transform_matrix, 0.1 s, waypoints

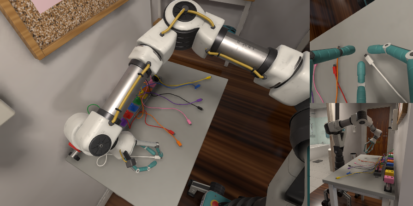R 402 14 81, -48 -33 -81, 66 47 -59, 26, tips 0 -19 200, 17 10 199, -17 10 200. Base. Camera 277 201 681, 32 -53 -79, -88 -47 -4
matrix: -0.572 0.662 -0.484 0.402 0.820 0.466 -0.332 0.014 0.006 -0.587 -0.809 0.081; gripper: 0.026; thumb: 0.000 -0.019 0.200; index: 0.017 0.010 0.199; middle: -0.017 0.010 0.200
base: 0.000 0.000 0.000

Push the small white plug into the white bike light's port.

matrix: -0.266 0.666 -0.697 0.396 0.964 0.185 -0.191 0.017 0.001 -0.723 -0.691 0.071
